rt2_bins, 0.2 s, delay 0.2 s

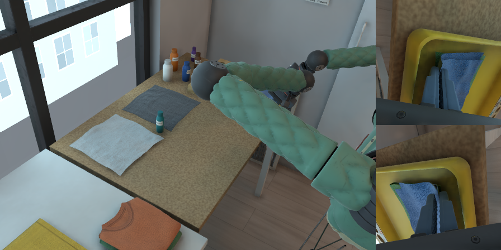R 530 -518 815, 53 0 -85, -85 0 -53, 6. L 529 -307 815, 53 -1 -85, 85 0 53, 2. Base. Camera 225 941 1661, 38 -69 -62, -85 -52 6

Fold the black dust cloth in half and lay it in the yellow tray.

0 128 128 128 128 128 128 219 127 128 128 128 128 128 220 128 128 128
